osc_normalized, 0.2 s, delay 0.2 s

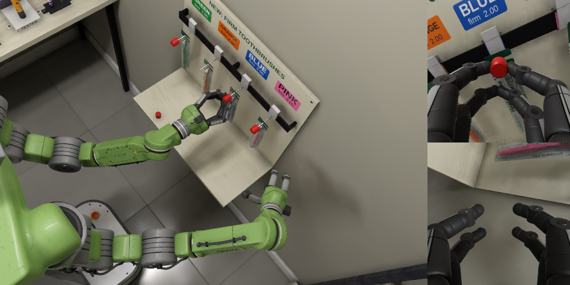R 630 -388 263, 67 38 -64, 55 32 77, 36, tips 18 -26 147, 18 26 146, -18 26 147, -18 -26 147. L 663 -93 323, 100 -2 4, 0 -91 -42, 14, tips 19 15 144, 18 -15 145, -18 -5 145, -18 4 145. Base. Camera 177 -468 1389, 32 24 -92, 76 -64 10

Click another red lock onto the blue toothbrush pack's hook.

[0.020, 0.000, -0.011, 0.000, 0.000, 0.000, 0.43, 0.000, 0.000, 0.000, 0.000, 0.000, 0.000, 0.000, 0.000, 0.000, 0.000, 0.000, 0.000, -0.046, -0.003, -0.011, 0.000, 0.000, 0.000, 1.00, 0.000, 0.000, 0.000, 0.000, 0.000, 0.000, 0.000, 0.000, 0.000, 0.000, 0.000, 0.000, 0.005, 0.000, 0.001]
